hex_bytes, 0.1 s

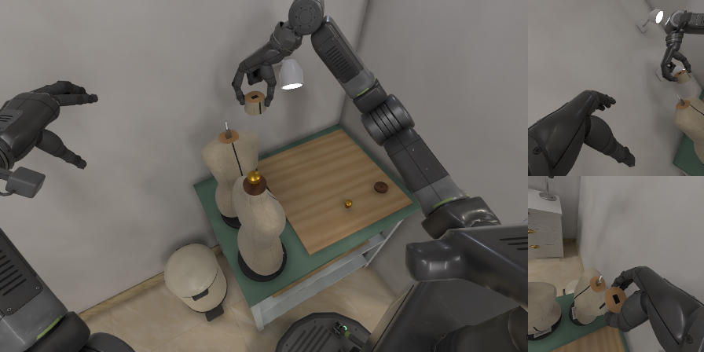R -37 431 566, -5 98 -21, -97 0 25, 46, tips 15 17 124, 24 77 126, 6 78 125, -11 42 56, -22 42 51. L -326 324 354, 9 82 57, -13 57 -81, 96, tips 15 12 123, 21 -106 124, 4 -106 125, -13 -107 122, -28 -104 102. Base. Camera 1640, -3 80 60, 100 3 0

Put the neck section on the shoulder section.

8A68D68337FC80481EAD78008008008008008008008008008008008008008008007FE8047FD800800800000800800800800800800800800800800800800800800800800800800
